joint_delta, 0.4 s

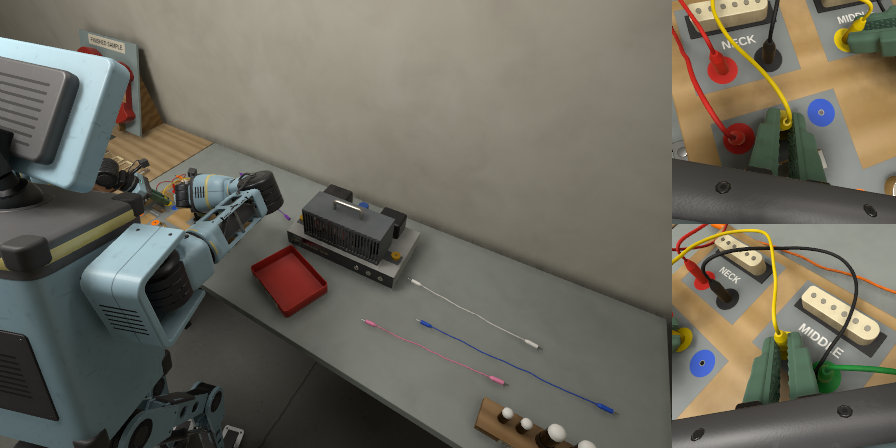R joints 104 17 -109 96 31 -49 80, 574 32 48, 64 37 -68, 48 -87 -2, 9. L joints 107 47 -108 103 75 -35 13, 554 151 49, 39 -45 -80, -77 -64 0, 9. Torso joints 456. Base. Camera -276 -650 864, 70 14 -70, 19 -98 -1

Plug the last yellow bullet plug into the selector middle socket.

R508496498497528499486512 L504494500498506484500515 B500500500
